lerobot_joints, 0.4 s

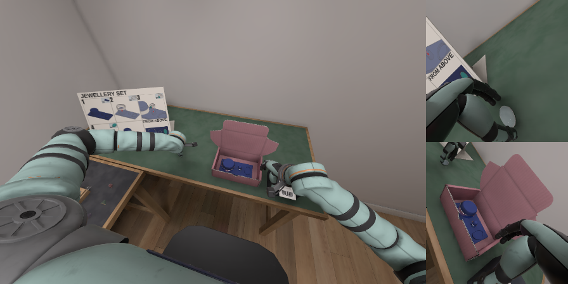R joints 32 40 -43 131 61 -105 79, 378 -99 141, 0 1 -100, 92 39 0, 71, tips 13 -3 105, 18 81 105, 3 81 105. L joints 52 60 -77 99 55 -85 133, 484 323 28, 0 -1 -100, -76 -65 1, 51, tips 12 -8 105, 18 -71 106, 3 -71 105. Torso joints 349. Base. Head 16 47. Camera 87 22 627, 63 19 -75, 27 -96 -1
{"right_j1.pos": 31.8, "right_j2.pos": 40.0, "right_j3.pos": -43.3, "right_j4.pos": 131.4, "right_j5.pos": 60.7, "right_j6.pos": -105.5, "right_j7.pos": 79.3, "right_grip.pos": 88, "right_thumb_x.pos": 12.7, "right_thumb_y.pos": -2.7, "right_thumb_z.pos": 104.7, "right_index_x.pos": 17.9, "right_index_y.pos": 80.8, "right_index_z.pos": 105.4, "right_middle_x.pos": 3.3, "right_middle_y.pos": 81.1, "right_middle_z.pos": 105.2, "left_j1.pos": 51.6, "left_j2.pos": 60.3, "left_j3.pos": -77.5, "left_j4.pos": 98.8, "left_j5.pos": 55.1, "left_j6.pos": -85.3, "left_j7.pos": 132.7, "left_grip.pos": 63, "left_thumb_x.pos": 12.3, "left_thumb_y.pos": -7.7, "left_thumb_z.pos": 104.7, "left_index_x.pos": 17.6, "left_index_y.pos": -70.6, "left_index_z.pos": 105.8, "left_middle_x.pos": 3.4, "left_middle_y.pos": -71.3, "left_middle_z.pos": 105.4, "t1.pos": 349.1, "forward.pos": 0.0, "left.pos": 0.0, "turn_left.pos": 0.0, "pan.pos": 15.8, "tilt.pos": 46.8}

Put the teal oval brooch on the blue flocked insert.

{"right_j1.pos": 31.8, "right_j2.pos": 40.0, "right_j3.pos": -43.3, "right_j4.pos": 131.4, "right_j5.pos": 60.7, "right_j6.pos": -105.5, "right_j7.pos": 79.3, "right_grip.pos": 88, "right_thumb_x.pos": 12.8, "right_thumb_y.pos": -2.1, "right_thumb_z.pos": 104.7, "right_index_x.pos": 17.8, "right_index_y.pos": 80.9, "right_index_z.pos": 105.4, "right_middle_x.pos": 3.3, "right_middle_y.pos": 81.3, "right_middle_z.pos": 105.2, "left_j1.pos": 50.8, "left_j2.pos": 59.1, "left_j3.pos": -77.6, "left_j4.pos": 97.2, "left_j5.pos": 54.1, "left_j6.pos": -84.8, "left_j7.pos": 133.0, "left_grip.pos": 63, "left_thumb_x.pos": 12.4, "left_thumb_y.pos": -7.4, "left_thumb_z.pos": 104.6, "left_index_x.pos": 17.6, "left_index_y.pos": -70.8, "left_index_z.pos": 105.8, "left_middle_x.pos": 3.4, "left_middle_y.pos": -71.4, "left_middle_z.pos": 105.4, "t1.pos": 349.1, "forward.pos": 0.0, "left.pos": 0.0, "turn_left.pos": 0.0, "pan.pos": 15.7, "tilt.pos": 46.8}
